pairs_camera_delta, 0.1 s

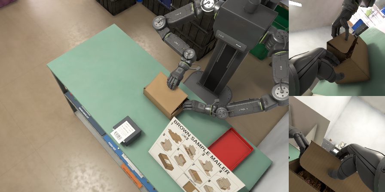R 175 -51 1345, -26 84 48, -56 27 -78, 36, tips 14 15 104, 18 63 105, 3 64 105, -11 63 102, -23 63 92. L 250 62 1355, -59 21 78, 74 53 42, 26, tips 13 -20 104, 17 -59 105, 3 -59 105, -11 -59 102, -23 -61 92. Base. Camera 2084, 4 -48 -88

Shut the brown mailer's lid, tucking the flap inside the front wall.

R: position x=-1 y=+3 z=+3 rotation rx=-0.2 ry=-0.4 rz=+0.2 grip=-2 thumb thumb_x=-2 thumb_y=+2 thumb_z=+0 index index_x=+0 index_y=+1 index_z=+0 middle middle_x=+0 middle_y=+1 middle_z=+0 ring ring_x=+0 ring_y=+0 ring_z=+0 little little_x=+0 little_y=+0 little_z=+0 | L: position x=+0 y=+4 z=+7 rotation rx=-0.3 ry=+0.8 rz=-0.5 grip=-15 thumb thumb_x=+0 thumb_y=+0 thumb_z=+0 index index_x=+0 index_y=+17 index_z=-5 middle middle_x=+0 middle_y=+0 middle_z=+0 ring ring_x=+0 ring_y=-1 ring_z=+0 | base forward=+0 left=+0 turn_left=+0.0
